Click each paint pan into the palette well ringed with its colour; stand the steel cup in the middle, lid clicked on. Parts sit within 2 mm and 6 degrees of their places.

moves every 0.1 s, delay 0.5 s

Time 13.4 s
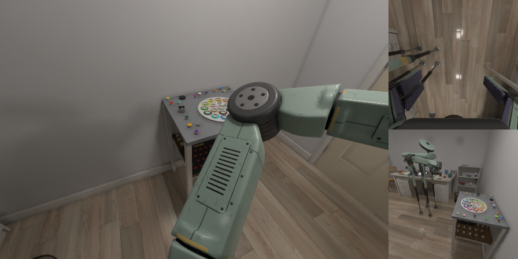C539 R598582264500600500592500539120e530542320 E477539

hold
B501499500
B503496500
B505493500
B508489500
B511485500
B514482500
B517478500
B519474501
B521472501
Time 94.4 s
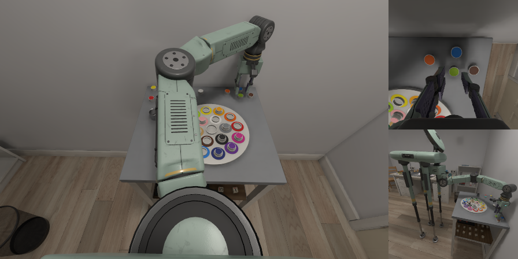C553 R554616399500600499600500498036e487557339 E501553

R501515500
R500513500500500500464
R500508500
hold
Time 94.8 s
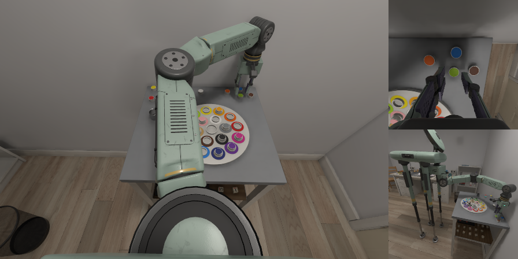C553 R554617399500600500600500498036e487557339 E501553

hold
R500500500
hold
hold
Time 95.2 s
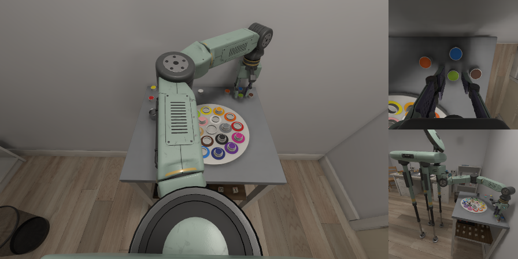C553 R554622399500600500600500498036e487560339 E501553

hold
hold
R499490500
R497481498
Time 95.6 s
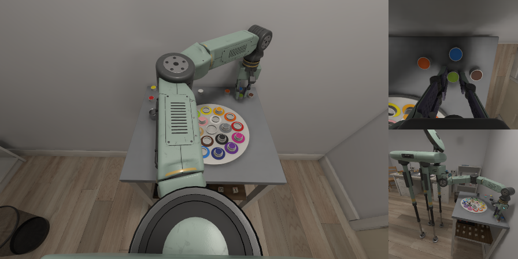C553 R555623399500600500600500498025e487560339 E501553

R486476492
R474478485
R460485479
R454494475e450488482
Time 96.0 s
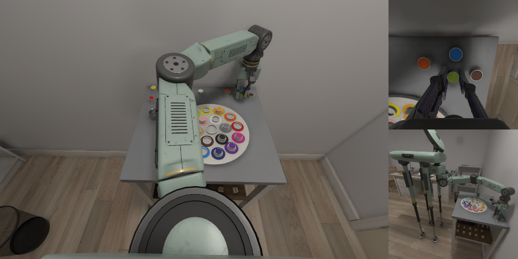C553 R555623399500600500600500498024e487560339 E501553

R450499473
R450500473
R449501472
R450500472
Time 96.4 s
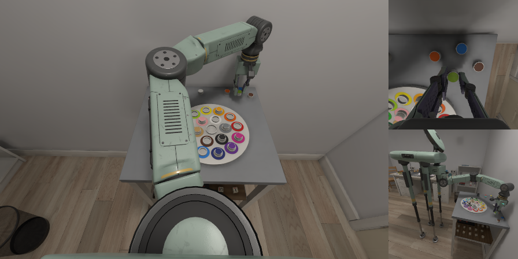C553 R551616397499600500600501498024e480555337 E501553

R450500473
R450501473
R458501477
R467503482
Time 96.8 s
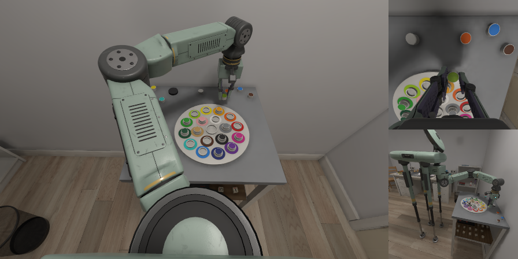C553 R529613385500600501600500498024e459551328 E501553

R482504490
R492506496
R498505499
R500503500
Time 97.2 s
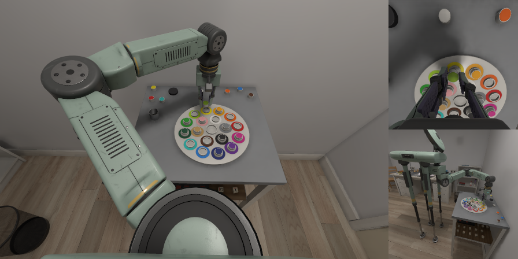C553 R509613374500600501600500498024e440550315 E501553

hold
hold
R500505501
R500510501
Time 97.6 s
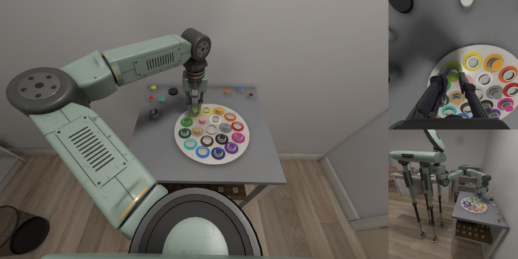C553 R500614369500600500600500498024e433551308 E501553

R500512501
R501511500
R500514500
R500518500
R500519500
